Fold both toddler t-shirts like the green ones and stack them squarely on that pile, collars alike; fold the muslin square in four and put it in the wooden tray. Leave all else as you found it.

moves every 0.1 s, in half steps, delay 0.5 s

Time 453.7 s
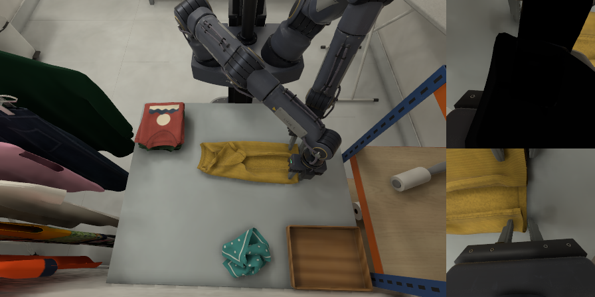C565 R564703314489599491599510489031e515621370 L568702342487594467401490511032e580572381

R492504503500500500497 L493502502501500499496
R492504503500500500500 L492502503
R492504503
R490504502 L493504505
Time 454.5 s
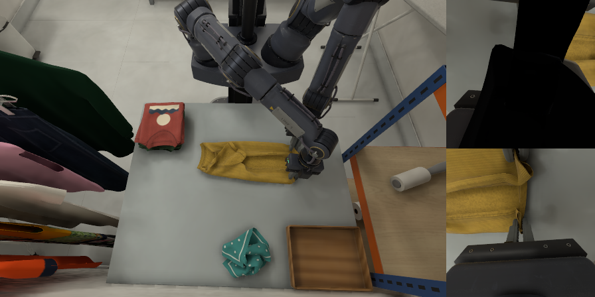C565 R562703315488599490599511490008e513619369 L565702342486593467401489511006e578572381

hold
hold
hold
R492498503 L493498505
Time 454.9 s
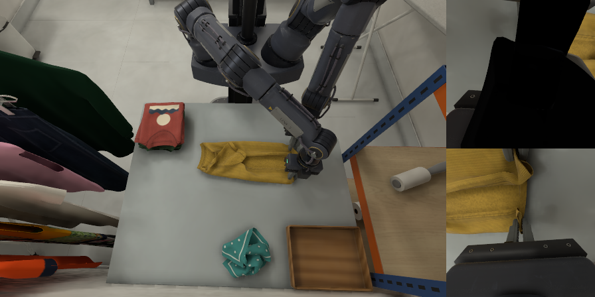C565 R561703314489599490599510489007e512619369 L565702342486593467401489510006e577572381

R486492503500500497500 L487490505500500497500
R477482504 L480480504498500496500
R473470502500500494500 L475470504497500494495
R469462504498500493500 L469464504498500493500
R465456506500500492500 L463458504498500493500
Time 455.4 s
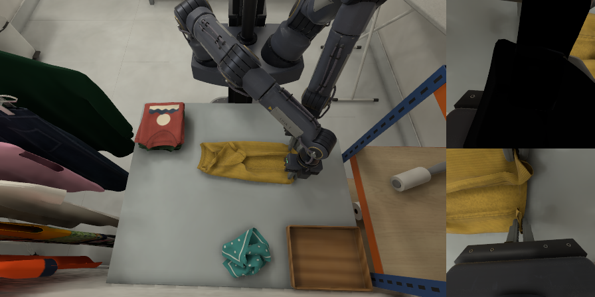C565 R561703315489599490599510489007e512619369 L565702342486593467401489511006e577572381

R462452506500500492500 L461452504497500492500
R462454506500500492500 L462454506497500492500
R462454506500500492500 L461454504497500492500
R461454504500500492500 L461454504497500492500
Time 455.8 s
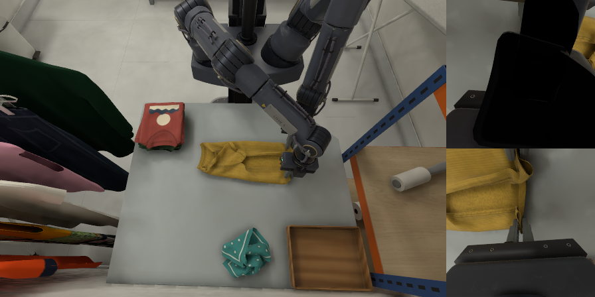C565 R556699315491599490599508490007e507613368 L560698343489593466401492511005e572569384

R461452504501500493500 L461452504498500490500
R462454506501500493500 L461454504498500490500
R463454504500500492500 L462454503497500492500
R461454504500500492500 L461454504497502492500
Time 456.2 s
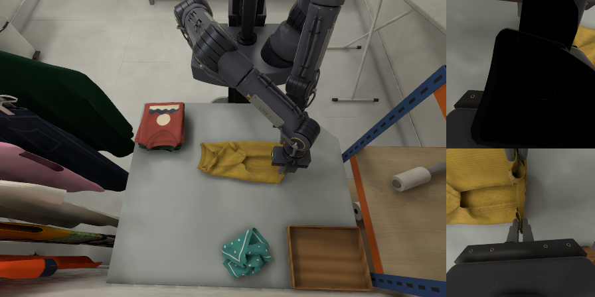C565 R549690316497599490599502489007e496602368 L553689344494593464401498511003e563563394

R462454506500500492500 L462454506497500492500
R462454506500500492500 L462454506497500492500
R462454506500500492500 L461454504497500492500
R461456504500500492500 L461458504498500493500
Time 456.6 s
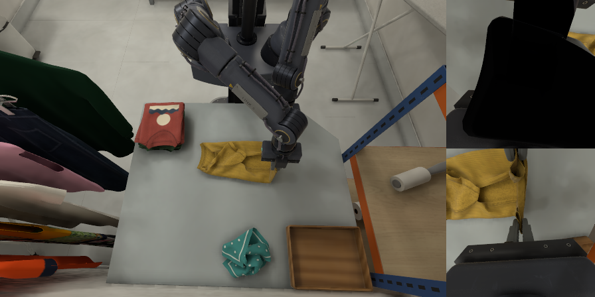C565 R540679316504599490599495490007e482592370 L544678344501593463401505511003e555557407

R456460503500500492500 L455464505500500492500
R452470505501500493500 L449474505498500490500
R448482506501500493500 L444488505497500492500
R444498508500500492500 L444504508497502492500
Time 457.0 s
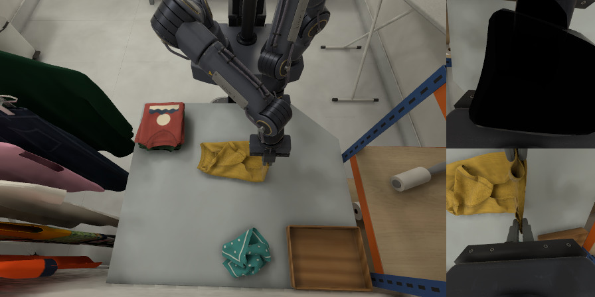C565 R532670317510599489599489490007e472586374 L536669345506592461401511511003e552555415

R447516508500500492500 L448520506497502492500
R452528505500498492500 L454530506497500492500
R455534505500500492500 L455536505497500492500
R456534506500500492500 L456536506497500492500
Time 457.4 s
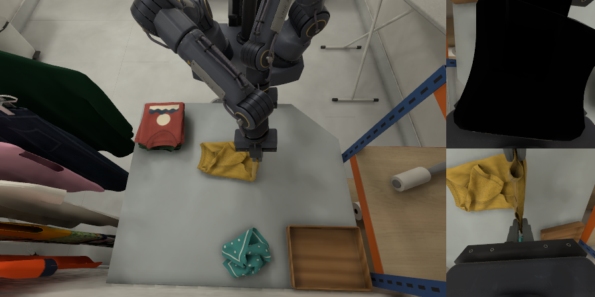C565 R524664318515598489598484490007e464582377 L527663346511591460402517511003e548555419

R455536507500500492500 L456538506497500492500
R456536506500500492500 L456536506498500493500
R456538506500500492500 L456538506498500493500
R458536504500500492500 L456536506497502492500
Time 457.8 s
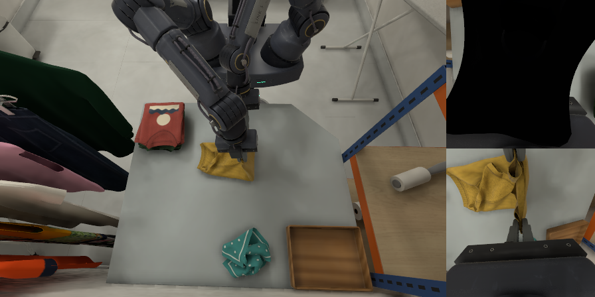C565 R513668319521597489597478490007e454582380 L516668347516589458403523511003e537560420

R458536504500500492500 L458536504497502492500
R456536506500500492500 L456538506497500492500
R456538506501500493500 L458538504498500493500
R458536507501500493500 L456538506497502494500
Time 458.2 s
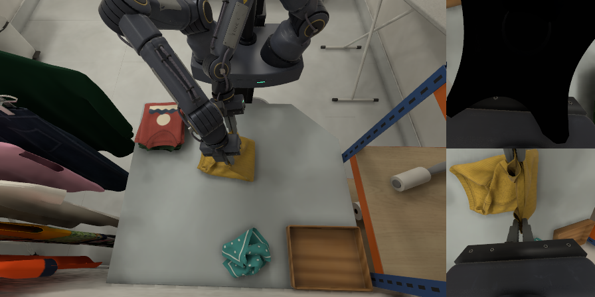C565 R503676320527596489595472490007e444585381 L506676347522588457405529510003e524568420

R459534506500500492500 L459536506497500494500
R459534506498500493500 L459536506497500492500
R463532504498500493500 L463530504498500493500
R472526504500500494500 L472524504497502494500
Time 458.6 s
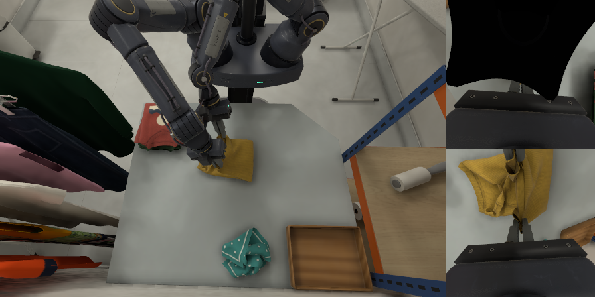C565 R493685320534594489593465490007e434591383 L496685348528585455407536510003e512580421

R477518504 L480518504498502496500
R486512503500500497500 L486512503
R493504502 L493506502
R499500501
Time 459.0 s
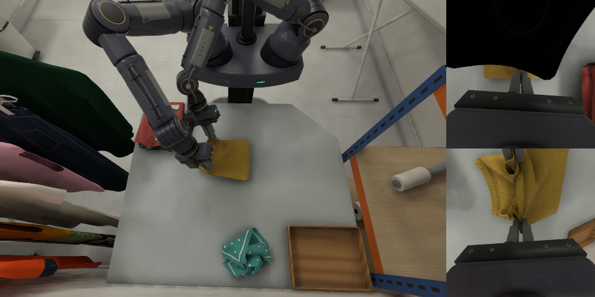C565 R485691321538592489591461490007e428596384 L488692349532583454409540509003e506588421

hold
hold
hold
hold
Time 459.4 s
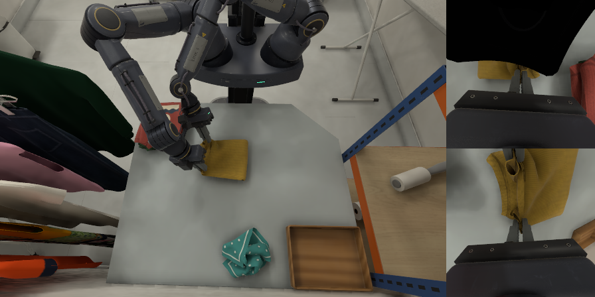C565 R481695322541590489590458490007e423600385 L484696349533582453410542510003e502594421

R504498501 L503498503
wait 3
R501496501500500503500 L504496501499500501510
R501496501499500504510 L504496501500498503514
R504496501500500506500 L504496501500498506500
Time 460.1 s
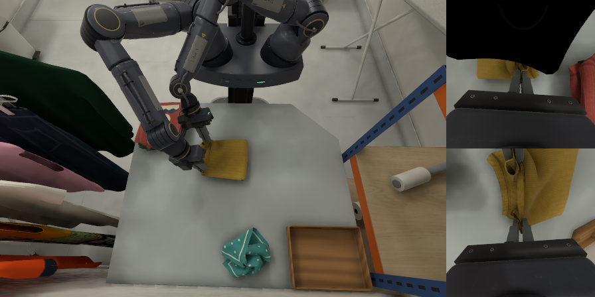C565 R481695322541590489590458490007e423600385 L484696350533582453410542510003e502595421

R504496501500500506521 L501496501500500506524
R504496501500500508500 L501496501499500507500
R500498503500500508507 L501496501500500508515
R500498503500500508500 L501498501502500510500
R499498501500500511500 L500500503502500510500
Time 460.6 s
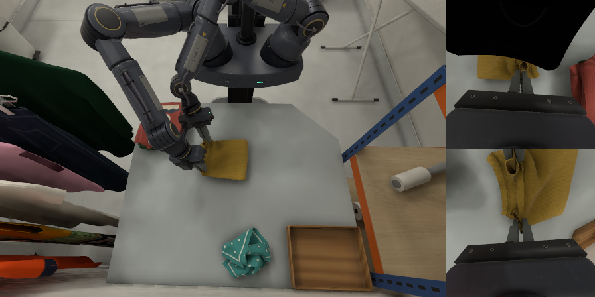C565 R481695321540591489591459490007e424600385 L484695349532582453409541510003e503594421

R494500503501500514500 L494500503502500513500
R489502503501500514500 L487500502502500515500
R479504505501500517500 L480502504501500517500
R475506504501500517497 L475506504501500517497
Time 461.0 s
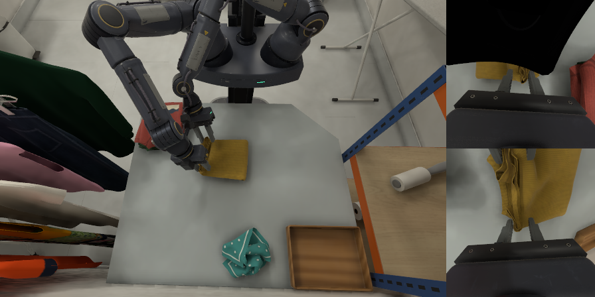C565 R481695321535593489593464490033e427597384 L484695349528584453407536509034e504591421

R473506505501500517500 L472506504503500517500
R472504504501500517500 L472504504503500517500
R472504504499500518500 L473504505503500517500
R476500505501500517500 L476500505502500515500
